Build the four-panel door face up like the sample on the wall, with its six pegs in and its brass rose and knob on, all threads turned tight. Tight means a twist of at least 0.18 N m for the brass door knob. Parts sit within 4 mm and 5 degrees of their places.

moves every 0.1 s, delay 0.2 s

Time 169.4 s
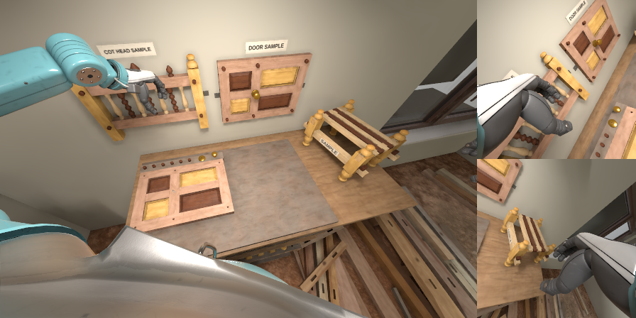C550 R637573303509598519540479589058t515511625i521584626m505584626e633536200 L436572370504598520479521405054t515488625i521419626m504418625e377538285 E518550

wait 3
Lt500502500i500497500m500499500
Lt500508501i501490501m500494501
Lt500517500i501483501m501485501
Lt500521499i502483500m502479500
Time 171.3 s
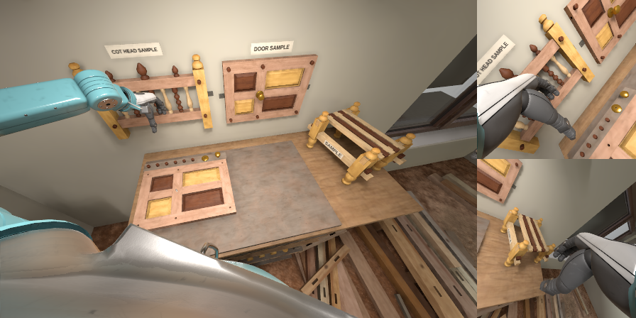C550 R638573301509598519541479589058t515511625i521584626m505584626e632536198 L424593371501599515496515401072t515497627i523411625m506409625e376540284 E519550

L466552502497486499500t500493499i500511500m500512500
L467552502496486500500t500490500i500512500m500512500
L466552503496485500500t500489500i500505500m500507500
L466552503496485499500t500489500i500506500m500505500
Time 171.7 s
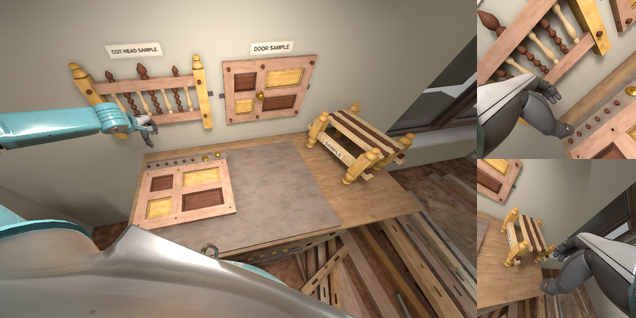C550 R638573301509598519541479589058t515511625i521584626m505584626e632536198 L410616372499600510518510402053t515492624i523425626m506424626e377542286 E519550

L466552503497485499500t500489500m500504500e513512518
L467552502497486499500t500493500i500501500m500501500e516515520
L469548503497487499500t501496499i500504499m500504499e519518522
L473545502497488499500t500499500i500501500m500501500
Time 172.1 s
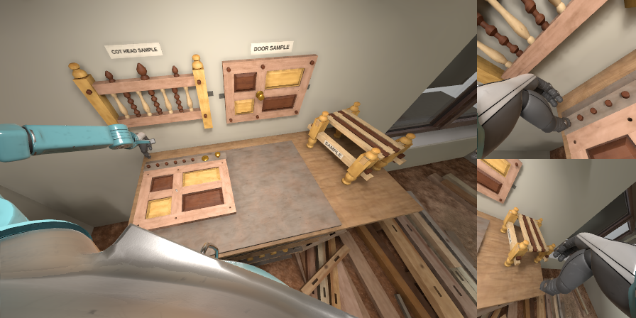C550 R638573301509598519541479589058t515511625i521584626m505584626e632536198 L395638373499600504539504408033t515479625i523432626m506432626e382548293 E519550

L482535502499492499500t500498500i500502500m500501500
L490525500500496500500t500492499i500503499m500503499
L496512500t500498500i501500500m500499500
L499504500t500499500i500499500m500499500
